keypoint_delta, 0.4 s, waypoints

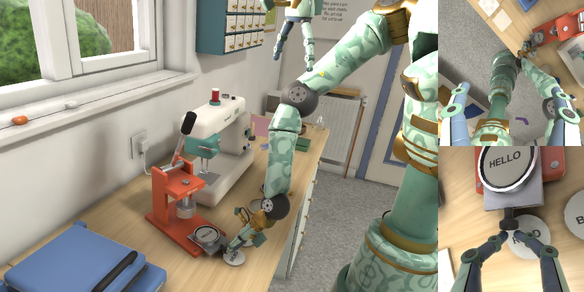R 64 554 588, -52 85 5, 64 34 69, 5, tips 0 -8 96, 0 8 97. L 122 72 507, 0 100 0, -34 0 94, 83, tips 0 50 96, 0 -49 97. Camera 587, 2 42 91, 100 -6 0

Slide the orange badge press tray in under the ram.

R457502538504501503498498497t500500501i500500500 L500500500500500499500500500
